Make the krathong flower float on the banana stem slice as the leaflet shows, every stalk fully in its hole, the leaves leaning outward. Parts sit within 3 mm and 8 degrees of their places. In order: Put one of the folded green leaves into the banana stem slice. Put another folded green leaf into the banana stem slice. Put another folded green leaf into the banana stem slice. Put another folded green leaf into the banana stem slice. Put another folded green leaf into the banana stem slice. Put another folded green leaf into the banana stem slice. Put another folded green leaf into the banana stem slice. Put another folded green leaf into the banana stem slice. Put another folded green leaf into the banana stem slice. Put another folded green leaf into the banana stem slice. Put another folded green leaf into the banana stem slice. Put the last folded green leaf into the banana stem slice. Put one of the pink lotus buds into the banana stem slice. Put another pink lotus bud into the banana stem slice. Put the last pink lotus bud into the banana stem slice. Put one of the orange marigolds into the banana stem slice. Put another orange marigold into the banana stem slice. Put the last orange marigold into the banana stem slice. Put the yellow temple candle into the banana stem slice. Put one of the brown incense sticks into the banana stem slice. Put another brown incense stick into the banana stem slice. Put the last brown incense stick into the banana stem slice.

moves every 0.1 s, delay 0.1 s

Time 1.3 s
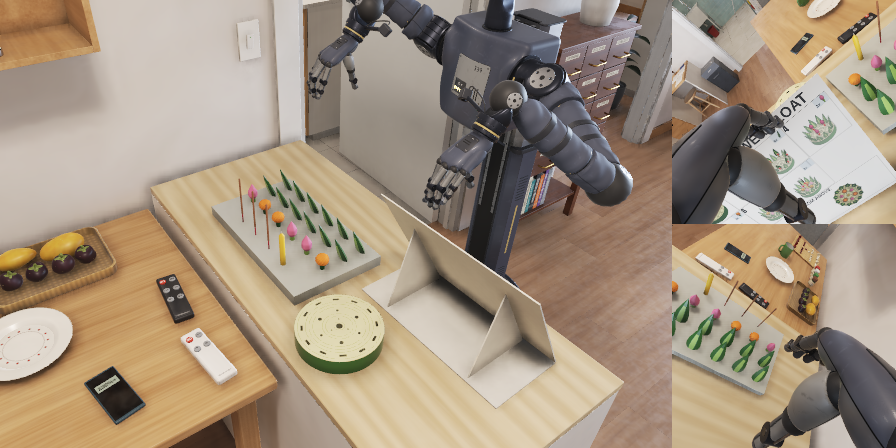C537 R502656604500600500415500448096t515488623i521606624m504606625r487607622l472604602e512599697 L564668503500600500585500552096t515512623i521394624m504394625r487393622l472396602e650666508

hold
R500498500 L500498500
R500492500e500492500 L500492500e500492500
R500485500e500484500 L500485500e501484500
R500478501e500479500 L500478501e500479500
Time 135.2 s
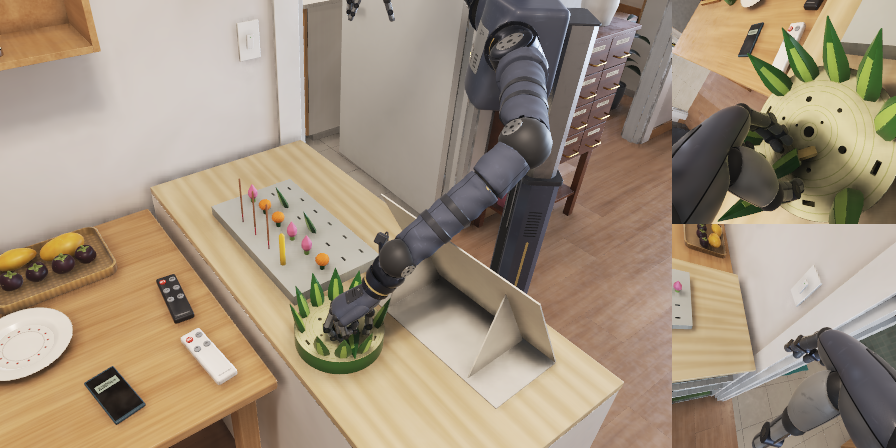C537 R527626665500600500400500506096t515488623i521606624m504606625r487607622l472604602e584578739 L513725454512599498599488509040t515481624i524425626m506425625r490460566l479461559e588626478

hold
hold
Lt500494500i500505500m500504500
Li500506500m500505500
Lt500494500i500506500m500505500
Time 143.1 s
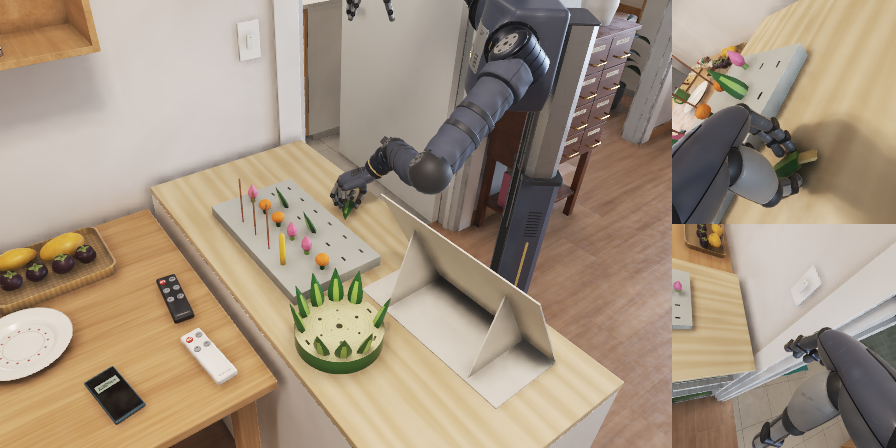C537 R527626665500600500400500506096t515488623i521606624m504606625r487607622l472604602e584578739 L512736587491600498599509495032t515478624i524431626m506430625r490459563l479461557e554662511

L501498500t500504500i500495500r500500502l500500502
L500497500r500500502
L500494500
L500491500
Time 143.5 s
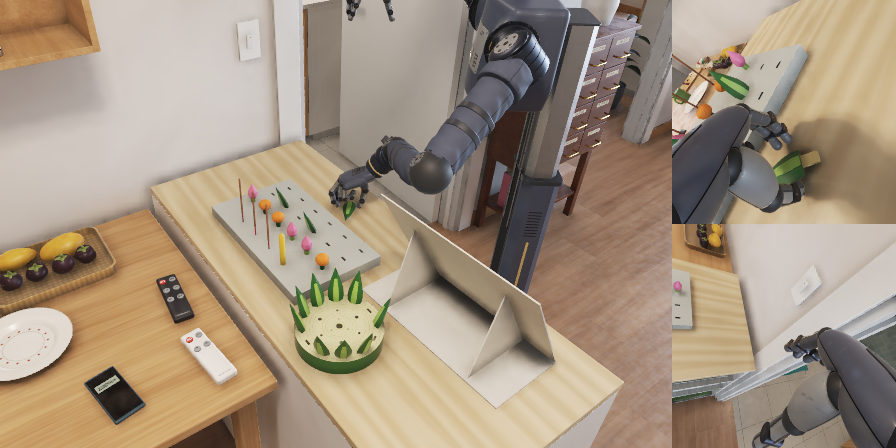C537 R527626665500600500400500506096t515488623i521606624m504606625r487607622l472604602e584578739 L513735587491600498599509495046t515484624i524423625m506422625r490459565l478461559e554661511

L500485500
L500479500e496490495
L500475500e494487495
L500476500
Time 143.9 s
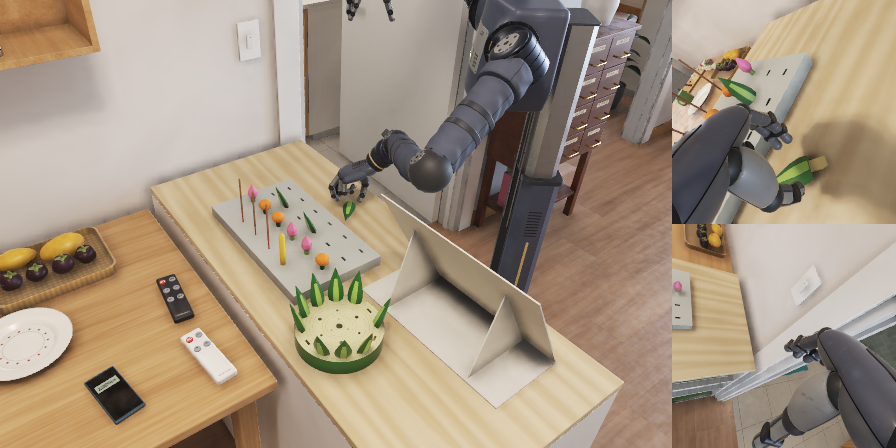C537 R527626665500600500400500506096t515488623i521606624m504606625r487607622l472604602e584578739 L513727587491600498599509495046t515484624i524423625m506422625r490459566l478461559e552658509

L500485500
L500494500
hold
hold
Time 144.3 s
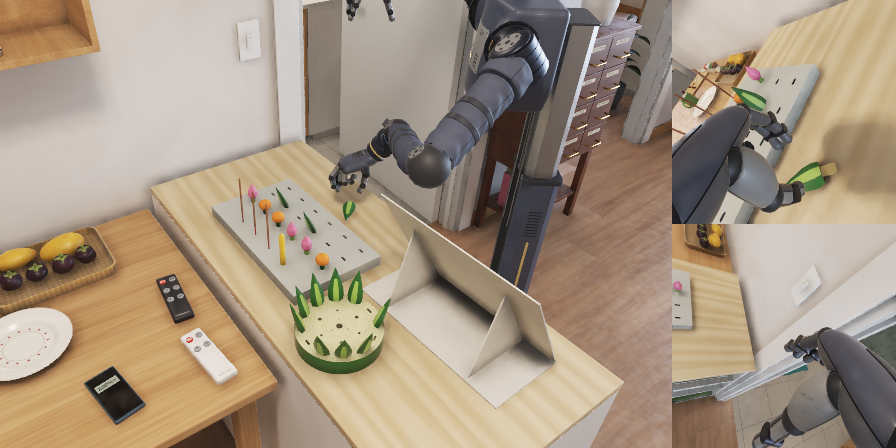C537 R527626665500600500400500506096t515488623i521606624m504606625r487607622l472604602e584578739 L513722587491600498599509495046t515484624i524423625m506422625r490459566l478461559e552656508

hold
Lt500503501i499496501m499505498
Lt500512501i496486501m499521487
Lt500521500i495478500m499528472
Lt500524498i494477498m500527458
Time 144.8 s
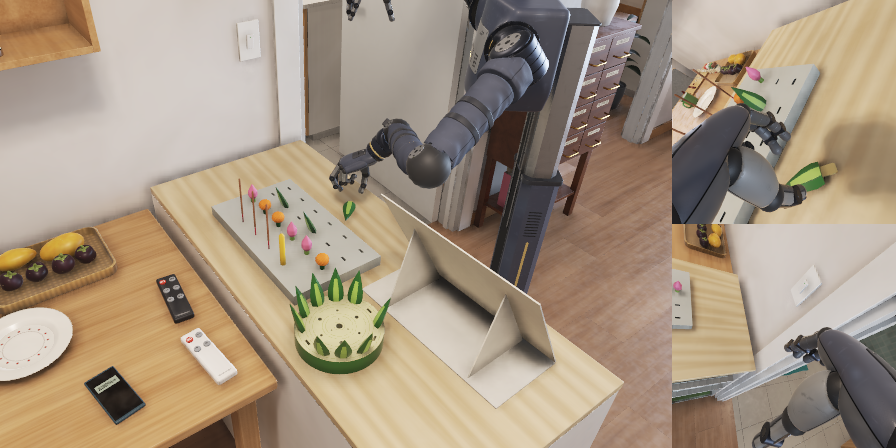C537 R527626665500600500400500506096t515488623i521606624m504606625r487607622l472604602e584578739 L513722587491600498599509495054t515495626i521409627m505442612r490459566l478461559e552656508

Lt500518497i494485497m501514464
hold
Lm500501492
Lm500500497
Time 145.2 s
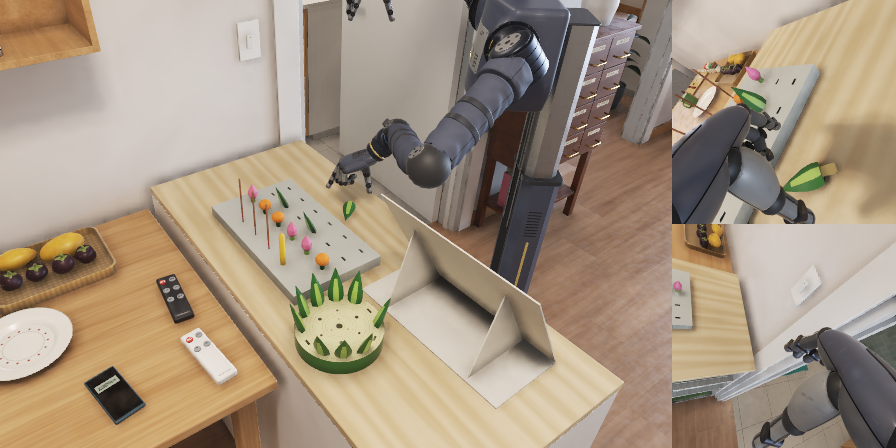C537 R527626665500600500400500506096t515488623i521606624m504606625r487607622l472604602e584578739 L513722587491600498599509495072t515512623i515394624m506457576r490459566l478461559e552656508

Lt500490501i500504501
L500502499500501499500t500484501i500511502
L500504498t500484497i500514501
L500506497501502498500t500487491i500514495
L500508496501502498500t501487484i500511490
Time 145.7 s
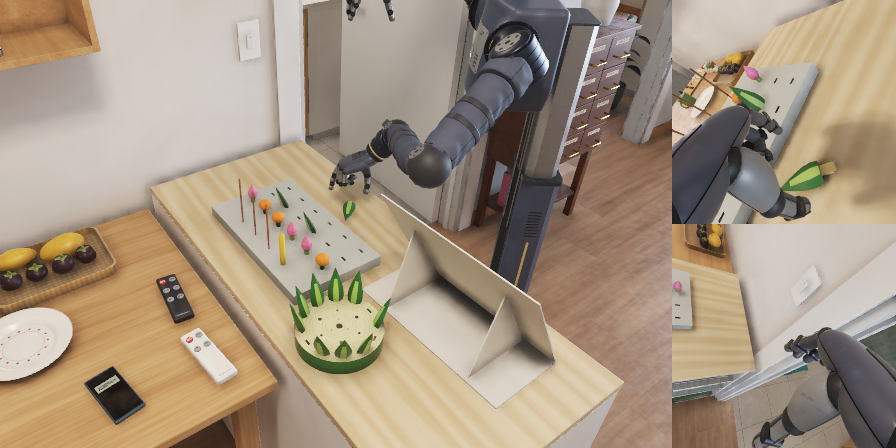C537 R527626665500600500400500506096t515488623i521606624m504606625r487607622l472604602e584578739 L513723587492600498599508493049t515496622i515408625m506456574r490459566l478461559e552656507

L500508496500502498500t501490486i501512483
L500508497500502498500i501509487
L500508496500502498500t500497497i500503493
L500509496500503498500i499500500
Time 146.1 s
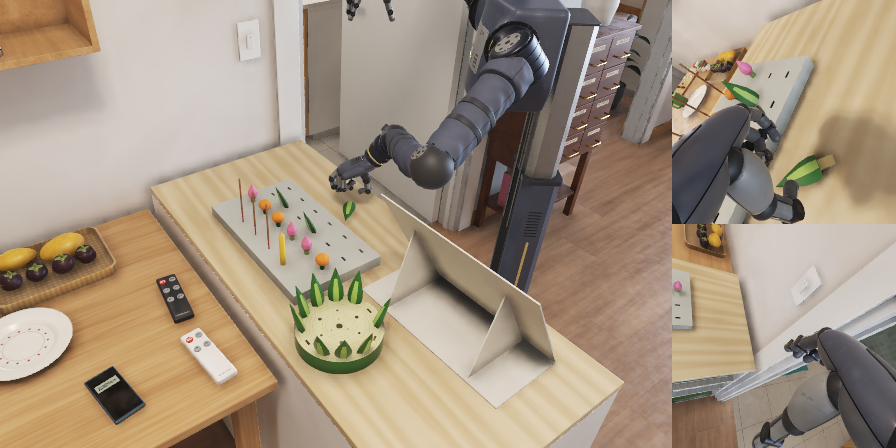C537 R527626665500600500400500506096t515488623i521606624m504606625r487607622l472604602e584578739 L513727585495600499599505490029t516484607i516423608m506456574r490459566l478461559e553656506

L500509496501503498500i500500499
L500509496501502498500i500501499
L500508496500502498500
L500507497500502498500
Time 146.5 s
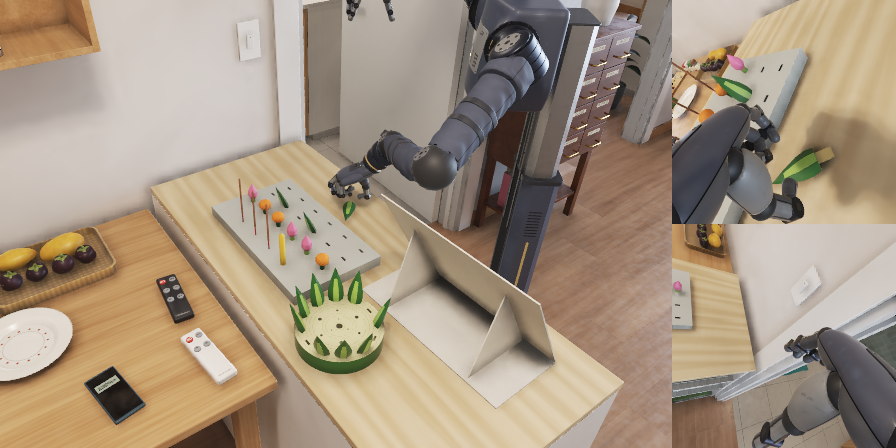C537 R527626665500600500400500506096t515488623i521606624m504606625r487607622l472604602e584578739 L513731583498600500599502487028t516483607i516423607m506456574r490459566l478461559e554655505

L500506498500502498500
L500505498
hold
hold
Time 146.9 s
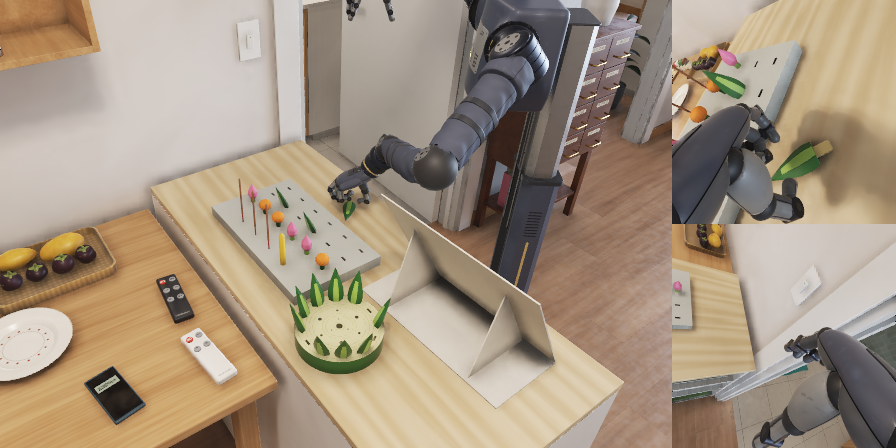C537 R527626665500600500400500506096t515488623i521606624m504606625r487607622l472604602e584578739 L513733582500600500599500485028t516483607i516423607m506456574r490459566l478461559e555655505

hold
hold
L500505501
L500511501500501500500e498502503
L500514500
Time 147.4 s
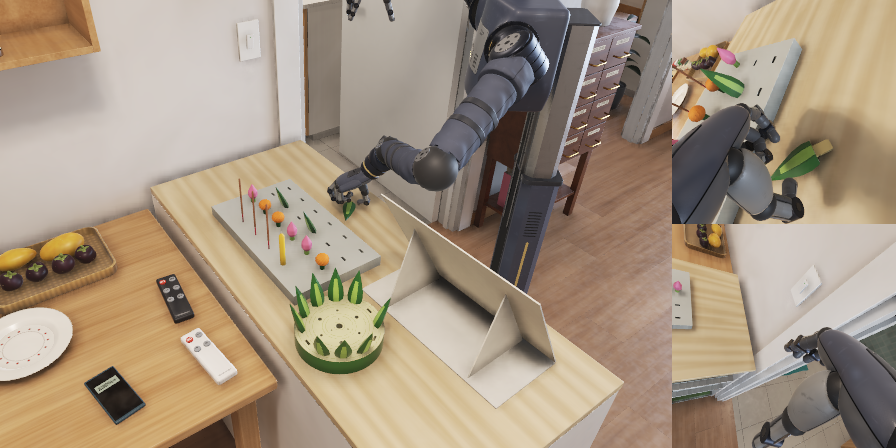C537 R527626665500600500400500506096t515488623i521606624m504606625r487607622l472604602e584578739 L513735583500600500599500484028t516483607i516423607m506456574r490459566l478461559e554656505

L499513500
L501512500
L501510500
L500507500
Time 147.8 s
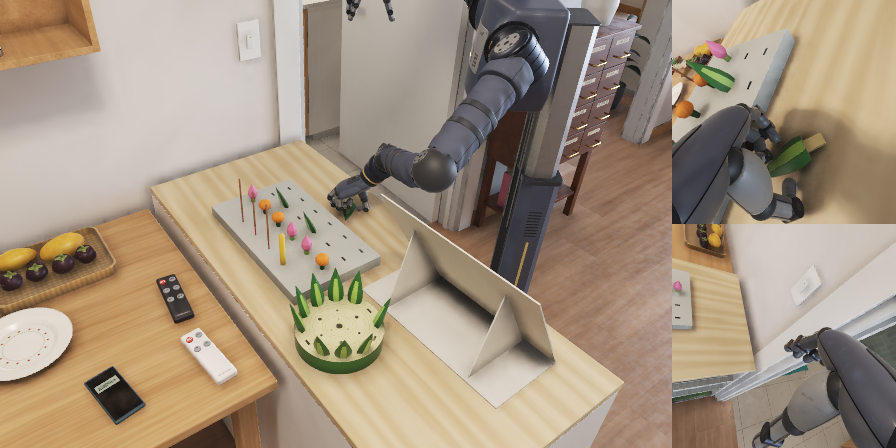C537 R527626665500600500400500506096t515488623i521606624m504606625r487607622l472604602e584578739 L513740582500600500599500484028t516483607i516423607m506456574r490459566l478461559e555658507

L500505500
hold
L500502500
Lt500501500
hold
Lt501496500i500504501
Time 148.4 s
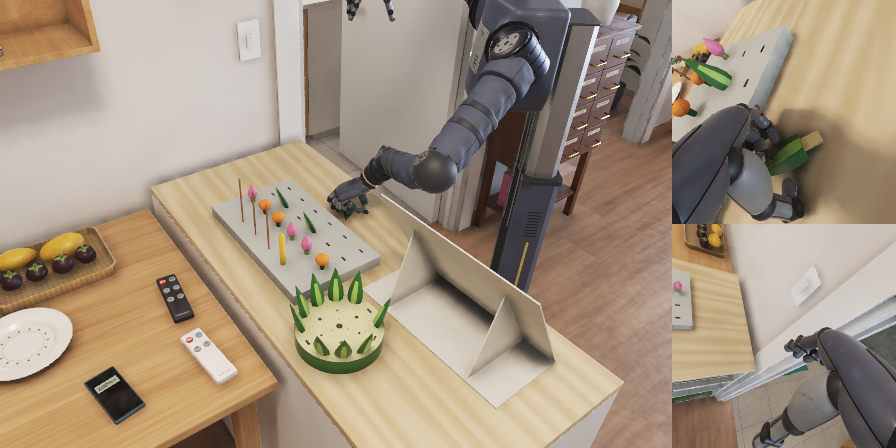C537 R527626665500600500400500506096t515488623i521606624m504606625r487607622l472604602e584578739 L513741582500600500599500484028t516483607i516423607m506456574r490459566l478461559e555659507

Lt501495500i500505501
hold
Li501505500
Lt500498500i500505500
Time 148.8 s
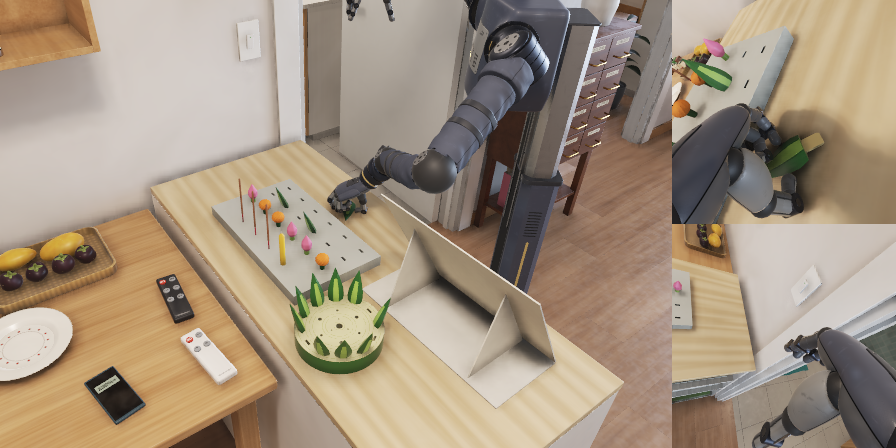C537 R527626665500600500400500506096t515488623i521606624m504606625r487607622l472604602e584578739 L512741583500600500599500484021t517478607i517428607m506456574r490459566l478461559e555659507

hold
Li500505501
Lt500501500i500501500
Lt500498499i500502499m500500498r500500499l501500499
Lt500497499i500502499m500500497r500500497l501500497
L502500500t501495499i501504499m500500497
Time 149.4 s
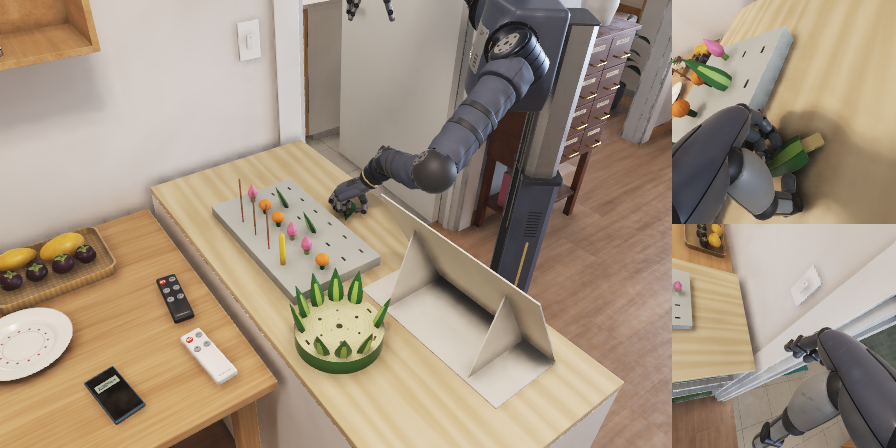C537 R527626665500600500400500506096t515488623i521606624m504606625r487607622l472604602e584578739 L512741583500600500599500484018t516477606i517431607m506456573r490459565l479461559e555659507

Lm500500497r500500497
L501499500m500500497r500500497l500500498
L500498500i500504499m500500497l500500498
L500497500t500497499m500500497r500500497l500499498
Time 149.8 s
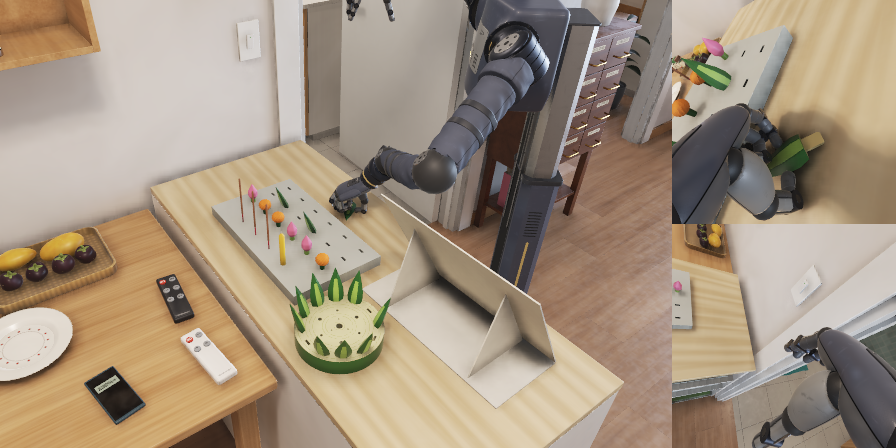C537 R527626665500600500400500506096t515488623i521606624m504606625r487607622l472604602e584578739 L513741583500600500599500484017t517476606i518432607m506456569r490459561l479461555e555659507

Lt499498499i500503499m500500497r500499498l500499498
L500496500t499499499l500499499
L499494499m501500500r500499500
L499492499r500500501l500500501
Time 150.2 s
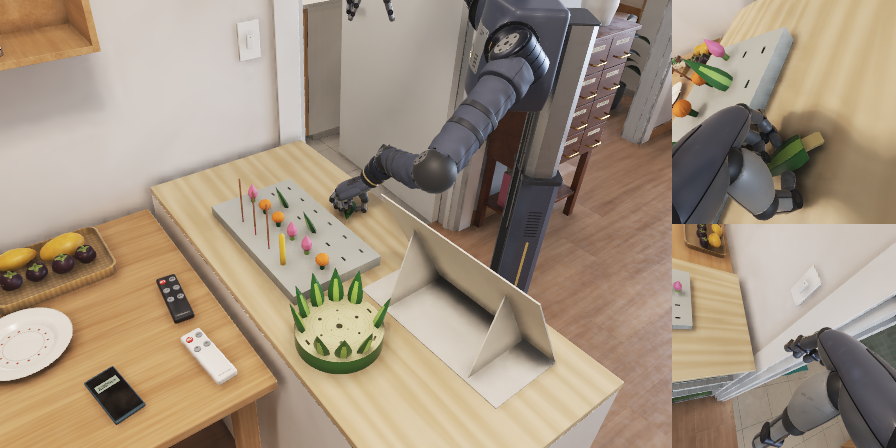C537 R527626665500600500400500506096t515488623i521606624m504606625r487607622l472604602e584578739 L513740583500600500599500484017t517476606i517431607m506456566r490459559l478460553e555658506

L500491500m500500502
L500489500
L500487500
L500485500e497491497
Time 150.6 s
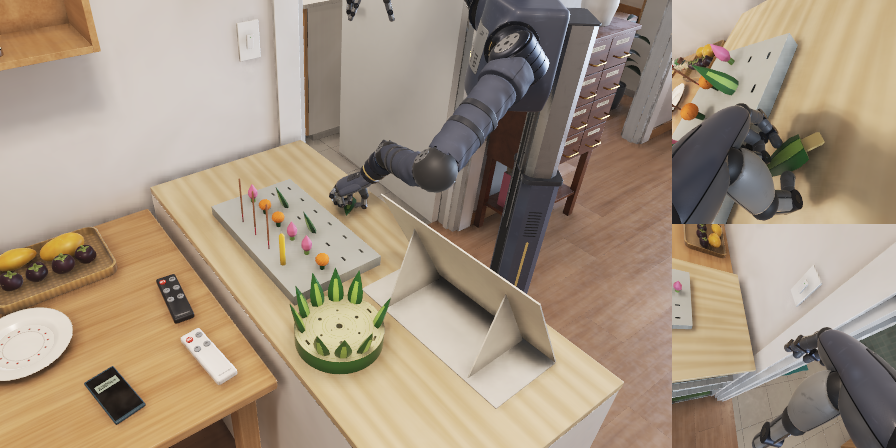C537 R527626665500600500400500506096t515488623i521606624m504606625r487607622l472604602e584578739 L513735582500600500599500484017t517476606i517431607m506456568r490459560l478460554e555656505

L500485500
L500490500
hold
L500499500
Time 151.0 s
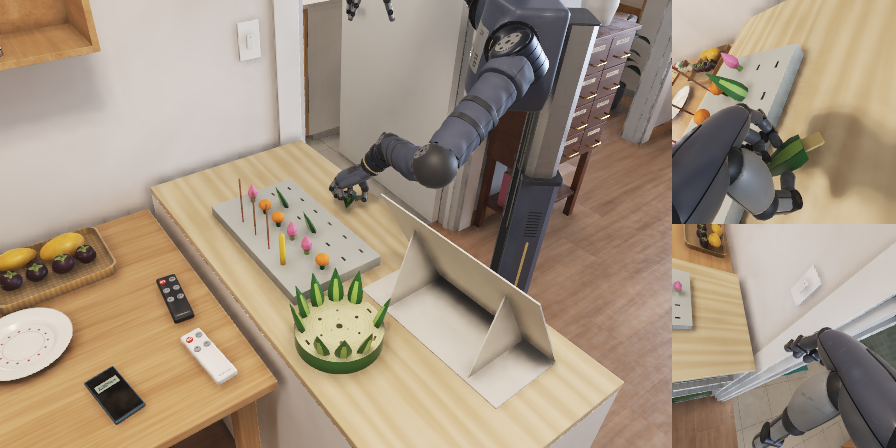C537 R527626665500600500400500506096t515488623i521606624m504606625r487607622l472604602e584577739 L513731582500600500599500484017t517476606i517431607m506456568r490459560l478460554e554653504

hold
L500499500
L500494500
L500488500499501500500
L497484499495503501500
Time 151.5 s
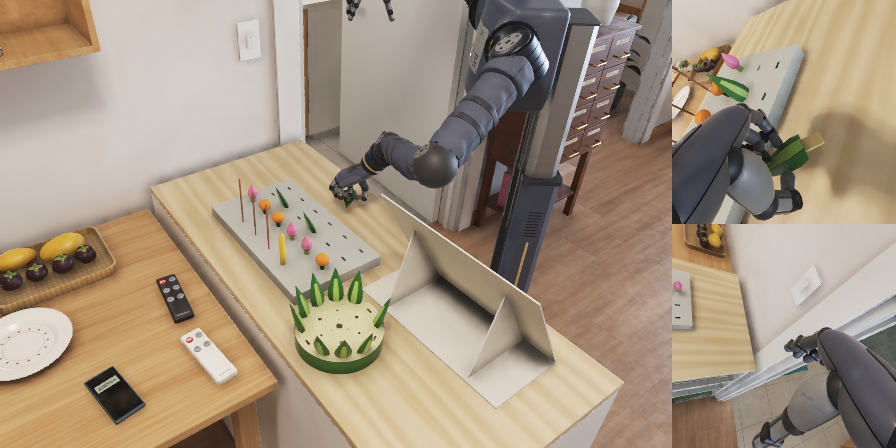C537 R527626665500600500400500506096t515488623i521606624m504606625r487607622l472604602e584577739 L513729582500600500599500483017t517476606i517431607m506456568r490459560l478460554e554652504

L495483499490506502500
L494484500487508503500
L492486499485509504500
L491488498485510505500e485491510
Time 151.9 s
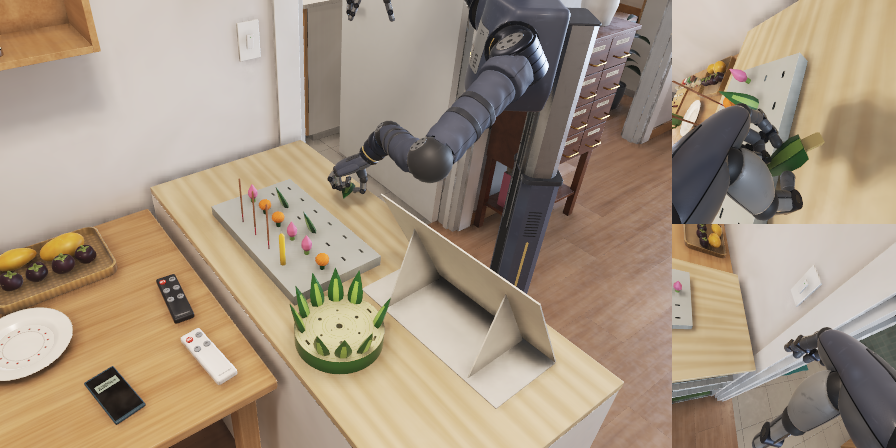C537 R527626665500600500400500506096t515488623i521606624m504606625r487607622l472604602e584577739 L510722581496599485597500474017t517476606i517431607m506456568r490459560l478460554e549649506

L491490497485510505500
L490491497485510505500
L489491497486510506500
L489492497486510507500
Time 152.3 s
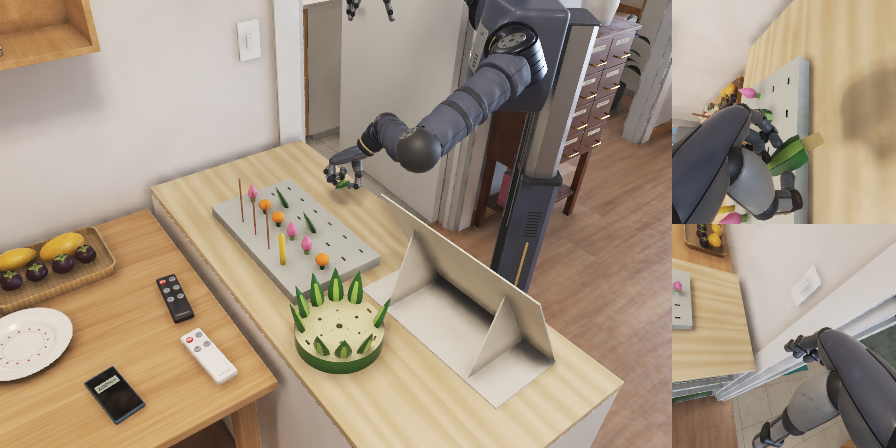C537 R527626665500600500400500506096t515488623i521606624m504606625r487607622l472604602e584578739 L506717579485592465592500460017t517476606i517431607m506456568r490459560l478460554e544646510

L489493496486509508500
L489495495486509508500
L489495495487510508500e493493506
L489494495487510509500
